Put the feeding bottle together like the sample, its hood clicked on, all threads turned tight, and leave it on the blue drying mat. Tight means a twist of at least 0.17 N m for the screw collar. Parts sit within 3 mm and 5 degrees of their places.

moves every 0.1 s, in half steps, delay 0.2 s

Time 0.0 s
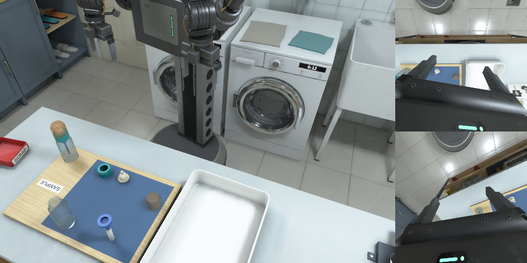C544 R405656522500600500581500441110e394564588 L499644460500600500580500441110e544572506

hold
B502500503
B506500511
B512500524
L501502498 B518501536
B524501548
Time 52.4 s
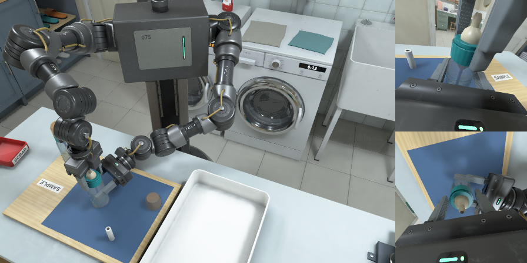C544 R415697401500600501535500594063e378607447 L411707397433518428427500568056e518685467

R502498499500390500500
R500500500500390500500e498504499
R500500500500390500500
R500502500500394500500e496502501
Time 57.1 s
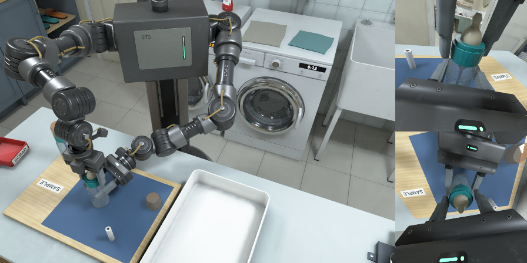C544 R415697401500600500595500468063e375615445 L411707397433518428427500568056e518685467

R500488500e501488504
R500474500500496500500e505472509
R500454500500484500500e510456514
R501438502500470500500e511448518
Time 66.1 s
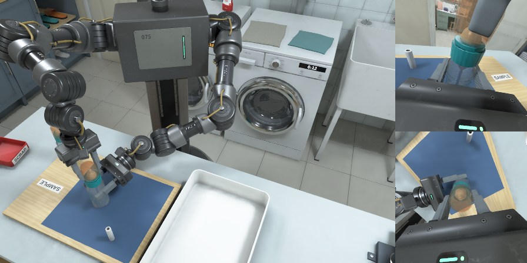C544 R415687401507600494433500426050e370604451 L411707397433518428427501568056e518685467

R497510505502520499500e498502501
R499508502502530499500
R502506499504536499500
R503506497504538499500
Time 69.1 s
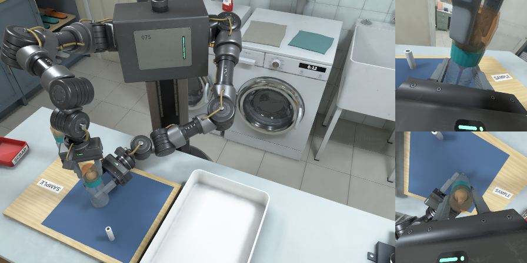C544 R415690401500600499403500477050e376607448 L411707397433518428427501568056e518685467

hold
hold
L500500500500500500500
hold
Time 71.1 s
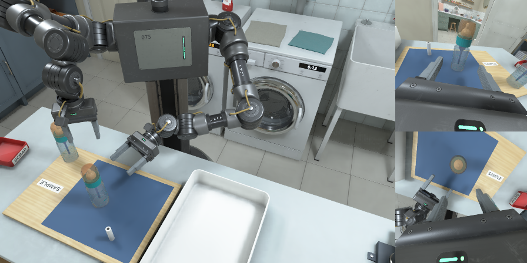C544 R413665416500600499403500477068e370586462 L432701419433517428427500568083e544686470

hold
hold
hold
hold
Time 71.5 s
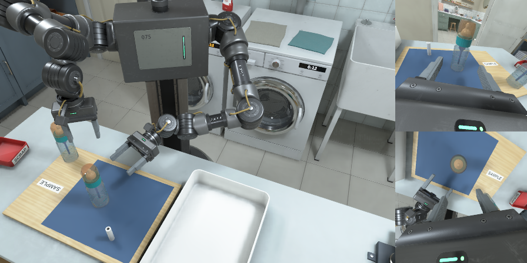C544 R413665416500600499403500477068e370586462 L431701419433517428427500568083e544686470

hold
hold
hold
hold
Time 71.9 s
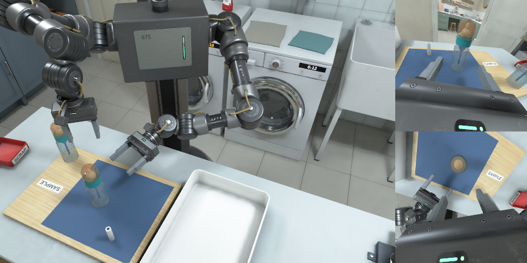C544 R413665416500600499403500477068e370586462 L431701419433517428427500568083e544686470

hold
hold
hold
hold
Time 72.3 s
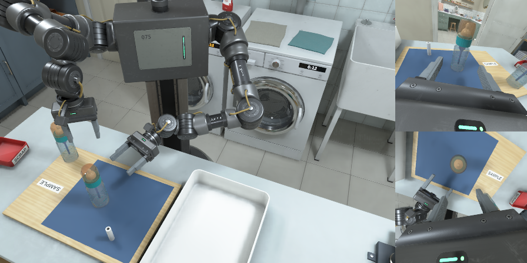C544 R413665416500600499403500477068e370586462 L431701419433517428427500568083e544686470

done
